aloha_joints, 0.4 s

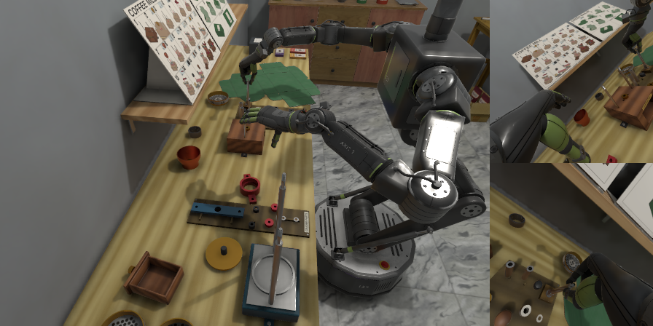R joints 74 46 -72 86 52 -69 48, 618 -268 146, 0 0 -100, 99 -11 0, 1, tips 15 35 124, 16 55 126, 6 45 63, -10 42 57, -22 41 51. L joints 44 69 -45 122 50 -36 31, 513 213 219, 44 -24 -87, -77 41 -50, 96, tips 15 12 123, 21 -106 124, 4 -106 125, -13 -107 122, -28 -104 102. Torso joints 360. Base. Camera 455 977 760, 11 -74 -66, -99 -14 0
[0.767, 1.207, -0.782, 2.136, 0.865, -0.633, 0.540, 1.00, 0.015, 0.012, 0.123, 0.021, -0.106, 0.124, 0.004, -0.106, 0.125, -0.013, -0.107, 0.122, -0.028, -0.104, 0.102, 1.289, 0.800, -1.253, 1.494, 0.908, -1.209, 0.831, 0.01, 0.015, 0.035, 0.124, 0.016, 0.055, 0.126, 0.006, 0.045, 0.063, -0.010, 0.042, 0.057, -0.022, 0.041, 0.051, 0.360, 0.000, 0.000, 0.000]

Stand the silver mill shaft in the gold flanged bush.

[0.766, 1.208, -0.782, 2.137, 0.865, -0.632, 0.540, 1.00, 0.015, 0.012, 0.123, 0.021, -0.106, 0.124, 0.004, -0.106, 0.125, -0.013, -0.107, 0.122, -0.028, -0.104, 0.102, 1.317, 0.801, -1.238, 1.498, 0.929, -1.242, 0.816, 0.00, 0.016, 0.046, 0.120, 0.018, 0.044, 0.122, 0.006, 0.044, 0.063, -0.011, 0.042, 0.056, -0.022, 0.042, 0.050, 0.360, 0.000, 0.000, 0.000]
